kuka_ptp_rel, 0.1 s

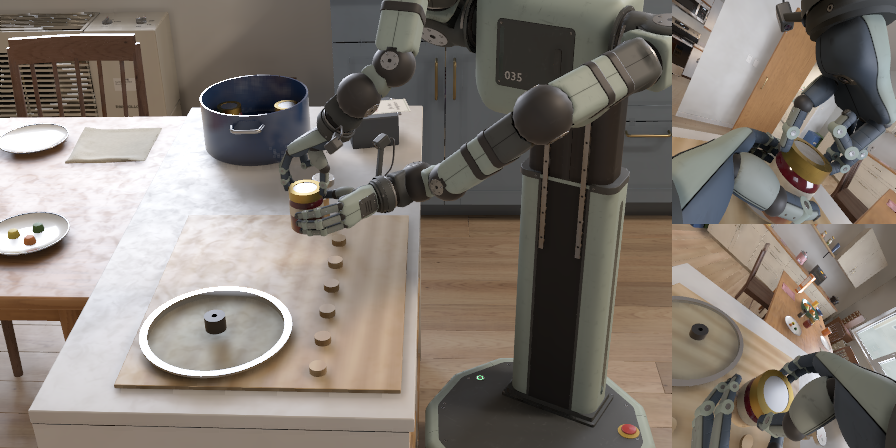R joints 140 -13 11 106 42 -31 78, 490 -245 1018, 2 0 -100, 11 -99 1, 49, tips 11 10 104, 20 73 105, 5 71 105, -8 36 47. L joints 88 -15 45 85 -25 69 13, 494 -242 983, 36 -92 -14, -93 -36 -1, 71, tips 13 2 104, 17 -81 106, 3 -81 106, -11 -82 102. Torso joints 773. Base. Camera 1677 671 1792, -71 -51 -49, -56 82 -5

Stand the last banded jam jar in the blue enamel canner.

R: GRIP(34.1)
L: PTP_REL {A1 1.12, A2 0.37, A3 -1.32, A4 1.39, A5 -1.43, A6 -0.10, A7 0.41}
